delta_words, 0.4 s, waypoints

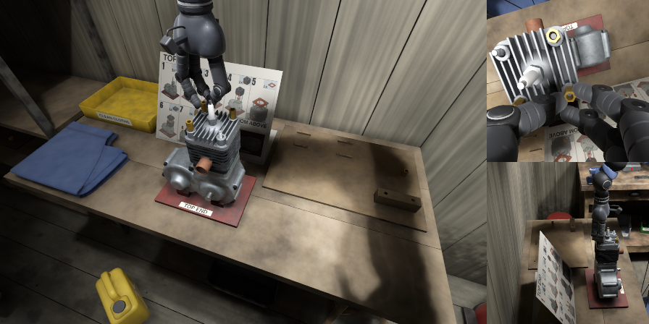R -84 304 473, -1 100 -1, -79 -1 61, 0, tips 0 -12 176, 15 14 178, -15 2 174. Base. Camera 607, 0 74 68, 100 0 0

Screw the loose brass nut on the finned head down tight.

R left 1 down 1 near 1 cw 8 open 7t500494500i500505500m500506501
